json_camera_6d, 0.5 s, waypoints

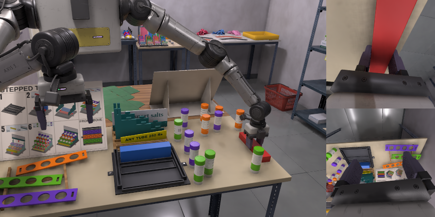R -230 25 643, -2 91 42, -94 13 -32, 94. L 421 166 1244, -2 91 42, 98 -8 20, 40. Base. Camera 695, 2 -91 -42
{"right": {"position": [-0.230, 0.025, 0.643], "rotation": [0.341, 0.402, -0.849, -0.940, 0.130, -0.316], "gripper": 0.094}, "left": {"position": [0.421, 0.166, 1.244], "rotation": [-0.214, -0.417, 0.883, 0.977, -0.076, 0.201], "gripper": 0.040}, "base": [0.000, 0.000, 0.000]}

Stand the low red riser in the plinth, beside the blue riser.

{"right": {"position": [-0.231, 0.025, 0.643], "rotation": [0.341, 0.402, -0.849, -0.940, 0.130, -0.316], "gripper": 0.094}, "left": {"position": [0.388, 0.058, 1.180], "rotation": [-0.101, -0.416, 0.903, 0.995, -0.032, 0.097], "gripper": 0.032}, "base": [0.000, 0.000, 0.000]}
